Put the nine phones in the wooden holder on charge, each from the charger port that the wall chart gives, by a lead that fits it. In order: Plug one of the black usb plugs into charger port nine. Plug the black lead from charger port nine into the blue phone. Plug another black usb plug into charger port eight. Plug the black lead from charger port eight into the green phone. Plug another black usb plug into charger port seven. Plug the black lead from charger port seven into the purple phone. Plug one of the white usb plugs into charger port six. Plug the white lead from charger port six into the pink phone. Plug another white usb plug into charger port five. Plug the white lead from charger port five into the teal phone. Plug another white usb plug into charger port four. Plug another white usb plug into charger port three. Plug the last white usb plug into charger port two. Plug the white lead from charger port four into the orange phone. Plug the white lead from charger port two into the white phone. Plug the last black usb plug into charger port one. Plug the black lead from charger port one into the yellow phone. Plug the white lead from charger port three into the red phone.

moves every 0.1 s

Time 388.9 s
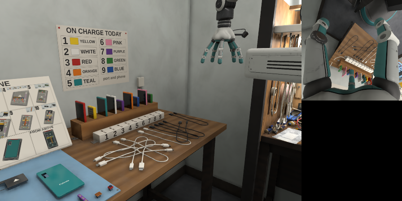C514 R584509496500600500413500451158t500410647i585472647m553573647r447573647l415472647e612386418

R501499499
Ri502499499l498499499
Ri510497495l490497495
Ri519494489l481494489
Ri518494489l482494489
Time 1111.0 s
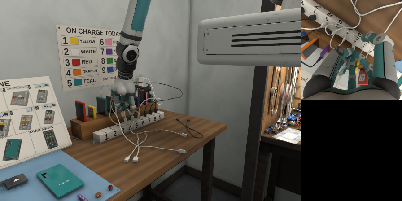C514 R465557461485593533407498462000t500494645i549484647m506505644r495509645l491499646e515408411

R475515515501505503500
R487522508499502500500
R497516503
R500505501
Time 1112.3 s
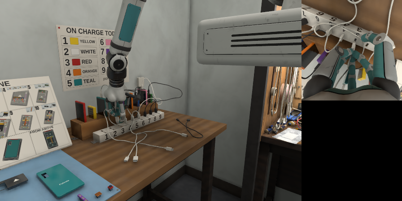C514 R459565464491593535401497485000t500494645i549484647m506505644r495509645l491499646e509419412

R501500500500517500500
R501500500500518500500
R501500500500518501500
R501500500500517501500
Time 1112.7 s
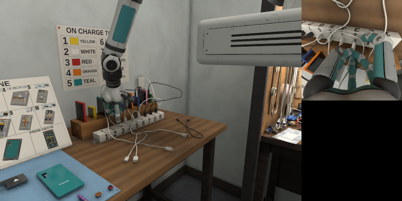C514 R460565465500593536401496511000t500494645i549484647m506505644r496509645l491499646e507421411

R501500501500517501500
R501500500500516501500
R501500500500510500500
hold
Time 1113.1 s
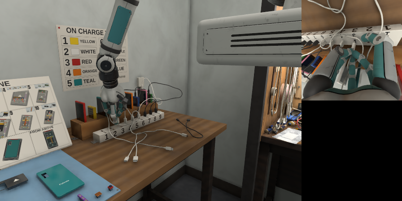C514 R460566465506593536404496529000t500494645i549484647m506505644r496509645l491499646e505423411

hold
hold
hold
hold
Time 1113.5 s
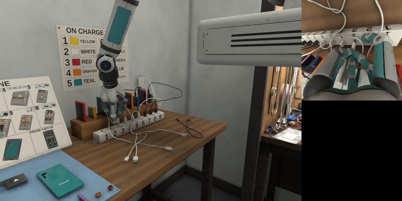C514 R460566465506593536404496529000t500494645i549484647m506505644r496509645l491499646e505423411

hold
hold
hold
hold
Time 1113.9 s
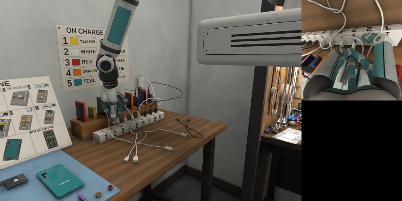C514 R460566465506593536404496529000t500494645i549484647m506505644r496509645l491499646e505423411

hold
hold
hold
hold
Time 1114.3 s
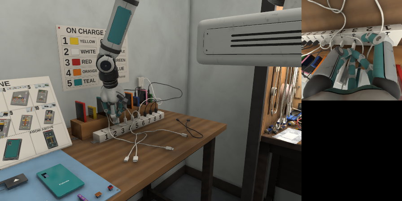C514 R460566465506593536404496529000t500494645i549484647m506505644r496509645l491499646e505423411

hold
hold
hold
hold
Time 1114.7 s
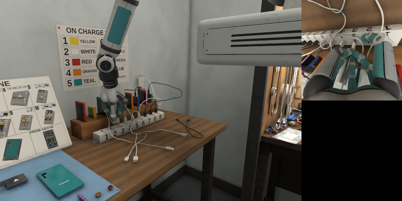C514 R460566465506593536404496529000t500494645i549484647m506505644r496509645l491499646e505423411

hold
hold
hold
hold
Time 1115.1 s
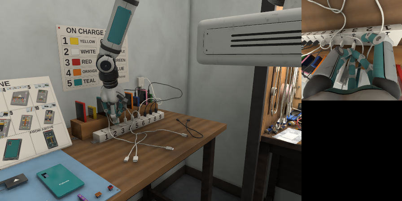C514 R460566465506593536404496529000t500494645i549484647m506505644r496509645l491499646e505423411

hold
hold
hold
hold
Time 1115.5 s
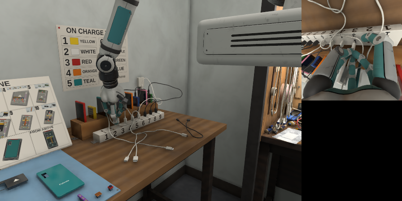C514 R460566465506593536404496529000t500494645i549484647m506505644r496509645l491499646e505423411

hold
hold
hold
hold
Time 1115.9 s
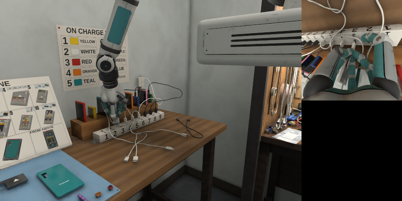C514 R460566465506593536404496529000t500494645i549484647m506505644r496509645l491499646e505423411

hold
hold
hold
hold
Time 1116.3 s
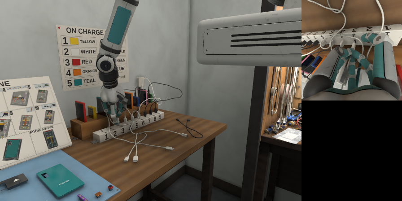C514 R460566465506593536404496529000t500494645i549484647m506505644r496509645l491499646e505423411

R502499499
R503499498
R502500499
R500501501
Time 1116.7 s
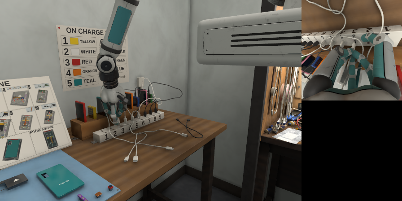C514 R460566464506593536404496529000t500494645i549484647m506505644r496509645l491499646e505423411

R500503503
R500503503
R500503503
R500502502
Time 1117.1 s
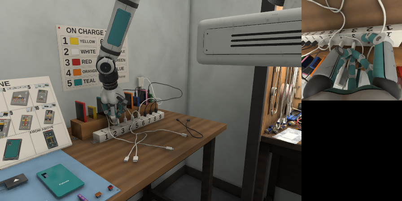C514 R459568465506593536404496529000t500494645i549484647m506505644r496509645l491499646e504425411

R502503501
R504504499
R505505497
R505506497
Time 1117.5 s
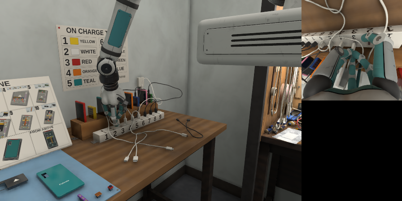C514 R460569465506593536404495529000t500494644i549484647m506505644r496508645l491499646e504426412

R504507498t500520485m490491491r506488491
R504509499t500521485l514503491
R504510499r506488491
R504511499r505487491
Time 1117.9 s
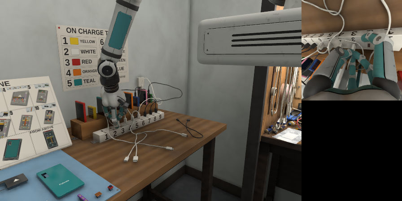C514 R460570465506593536404495529000t500496644i549484647m506506643r497509644l492499646e504427412

hold
R503507500500500500500
R503503500
R503499500
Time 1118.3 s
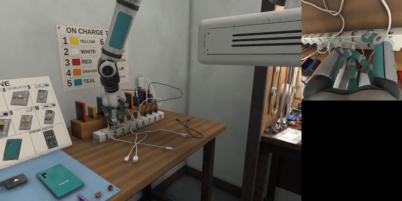C514 R460570464506593536404495529000t500496644i549484647m506507643r497509644l492499646e504427412

R502497500
R502496500
R502496500
R502497500
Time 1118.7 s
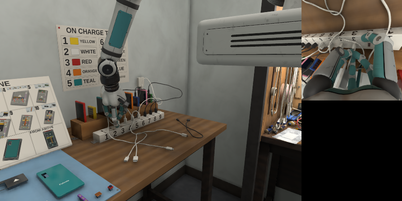C514 R461569465506593536404495529000t500496644i549484647m506507644r496510645l491500646e504426412

hold
Rl514502492
Rt500504496m503505502r495503500l496496500
Rt500491499m503506500r494504500l495495501
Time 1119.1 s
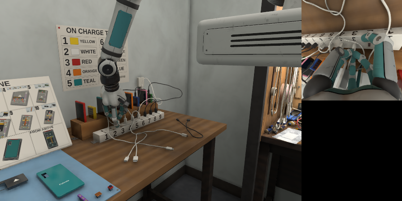C514 R461569465506593536404495529002t500496643i549484647m507507644r495512645l488500647e504425412

Rt500491500r494504501l495495501
Rt500491499m503506500r494505501l495495500
Rt500488501m504506500l494497500
Rt500487502m505507501l494498500
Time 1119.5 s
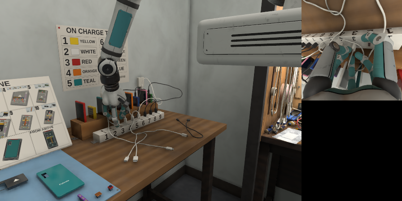C514 R461569464506593536404495529021t500483643i549484647m511515644r489516646l483494647e504425411

Rt500484503m505507501
Rt500483503m506508502r498502501l497499500
Rm506509502
Rm506508502
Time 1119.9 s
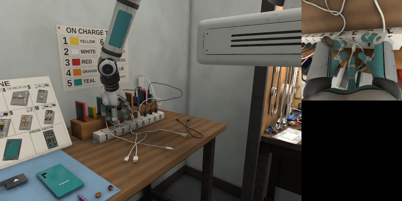C514 R461569464506593536404495529041t500465646i549484647m517523646r488517646l479493647e504425411

hold
hold
hold
hold
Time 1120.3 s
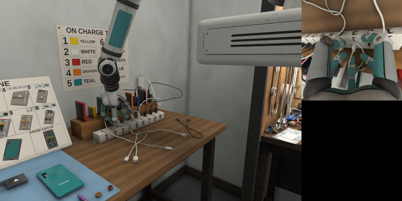C514 R461569464506593536404495529044t500463646i549484647m519527646r488517646l479493647e504425411

hold
R501494493
R501487485
R501479481
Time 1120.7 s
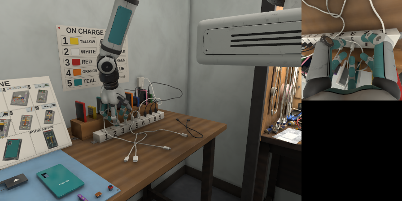C514 R461566460506593536404495529046t500463646i549484647m520527646r487518647l479493647e505423410

R502476480499500500500
R506476482495500500500
R511479484491500500500
R514482487488501501500
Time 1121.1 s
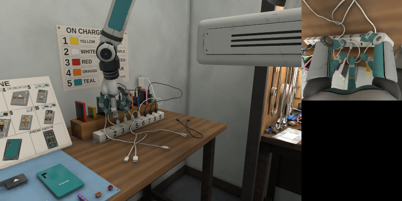C514 R463556453506596528404497529046t500463646i549484647m520527646r487518647l479493647e508413406

R514485489488501502500
R513488491490500502500
R510491493492500502500
R506494496
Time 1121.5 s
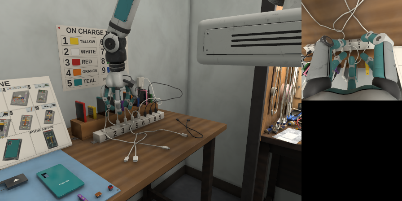C514 R467552449503599516405498530046t500463646i549484647m520527646r487518647l479493647e514406407

hold
R501499500499500500500
hold
hold
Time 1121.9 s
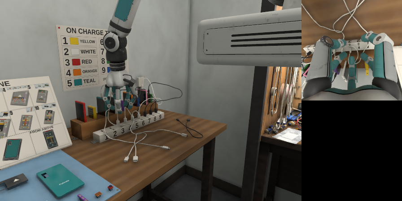C514 R467552449503599514405498530046t500463646i549484647m520527646r487518647l479493647e514406407

R502481500t500494498i526492501m505507498r502497491l470490507
R502462500t500498494i564479482m503504494r503496486l411471485
R502449498t500502490m500500490l412472480
R505447493500499501500t500508488m496495488
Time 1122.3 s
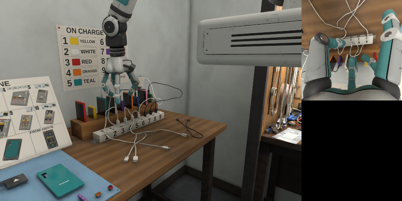C514 R468536448502599515405498530044t500463639i605466635m521529639r490514633l400467640e520398403

R511455480499498502500t500510491m494493491
R518468466497497503500t500509496m494492496l492497493
R522483455495495502500t500506499m494491499
R524494451494494501500t500505500m494491500
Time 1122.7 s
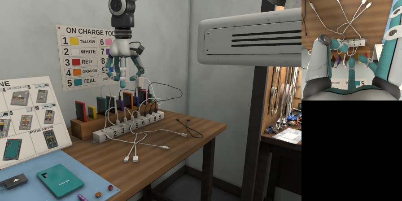C514 R475524432498599510403495524030t500473633i612463629m515520633r490514633l388464630e532385393

R525502449494494500500t500506499m497495499
R524508451494494499500t500506500m497496499
R519524462494495498500t500505500
R513540475494497496500t500499500m499500500
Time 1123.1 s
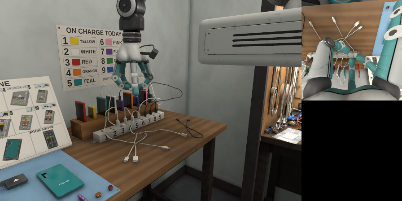C514 R483531413499600502401499517022t500480633i612463629m511515632r490514633l387463629e534382387

R507552488t500502498i499501501m498497498r501498498l501500501
R502555496498499499500t500502500i501500500m499499500r500501500l500501500
R502555500t500503499i500501500m499499499r501499499
R502552500500500501500t500504498i496501504m498497498r502497498l502501502
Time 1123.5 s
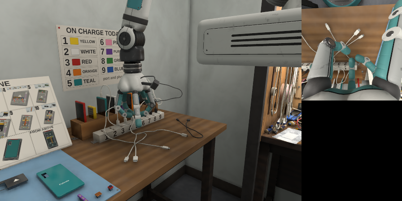C514 R484555411502600499401502516019t500481632i612464630m510514632r490514632l389465631e518395394

R502544500t500501501i499500500m500500501r499501501l497499497
R502533499500500502500t500500501i503499497
R501517500i504499496l497499497
R501505500i503499498l498499498
